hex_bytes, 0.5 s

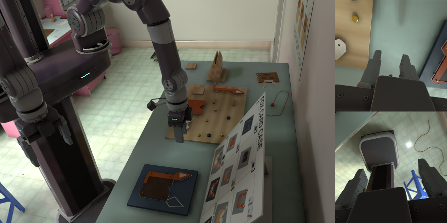R -382 525 589, 0 100 0, -66 0 -76, 94. L -27 672 778, 1 100 -1, -27 -1 -96, 36. Base. Camera 746, -6 59 81, 99 11 0

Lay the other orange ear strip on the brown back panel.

8007FB7FF80080080000096D23B7B67FF8028209E4800800800
